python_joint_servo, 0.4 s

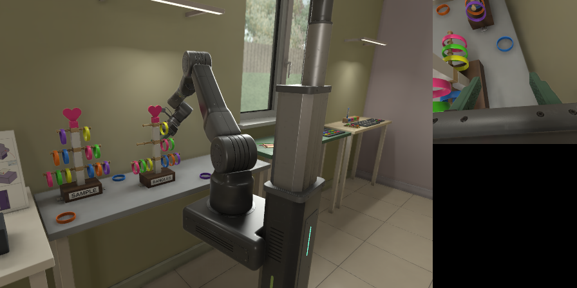R joints 23 57 56 46 80 -109, 661 -135 165, 18 70 -69, 96 -29 -4, 76. Torso joints 451. Base. Camera -419 636 522, 63 -73 -27, -75 -66 3
arm.servo_j([0.408, 0.989, 0.976, 0.810, 1.402, -1.905])
arm.gripper.move(0.076)
torso.move(0.451)
base.move(0.000, 0.000, 0.000)

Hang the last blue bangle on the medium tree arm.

arm.servo_j([0.144, 0.897, 1.072, 0.557, 1.133, -1.499])
